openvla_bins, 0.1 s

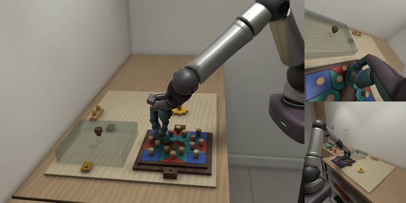R 28 98 1150, 4 91 41, -56 -33 76, 10, tips 15 34 124, 24 57 125, 6 60 125, -10 42 56, -22 42 51. Base. Camera 626, -4 -92 -40

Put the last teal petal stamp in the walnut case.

128 129 129 127 129 129 0 128 128 128 128 128 128 128 128 128 128 128 128 128 128 128 128 128 128
